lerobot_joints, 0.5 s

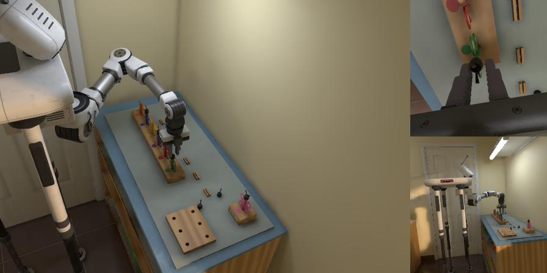R joints -49 104 86 130 77 84 10, 587 -111 141, 1 0 -100, 100 -1 1, 20. Torso joints 621. Base. Camera 155 -1020 1117, 40 64 -66, 88 -46 9
{"j1.pos": -48.6, "j2.pos": 104.0, "j3.pos": 85.6, "j4.pos": 129.9, "j5.pos": 76.8, "j6.pos": 84.5, "j7.pos": 9.6, "grip.pos": 18, "t1.pos": 620.9, "forward.pos": 0.0, "left.pos": 0.0, "turn_left.pos": 0.0}

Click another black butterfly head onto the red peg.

{"j1.pos": -48.0, "j2.pos": 105.4, "j3.pos": 82.7, "j4.pos": 128.8, "j5.pos": 73.9, "j6.pos": 86.1, "j7.pos": 10.4, "grip.pos": 18, "t1.pos": 621.3, "forward.pos": 0.0, "left.pos": 0.0, "turn_left.pos": 0.0}
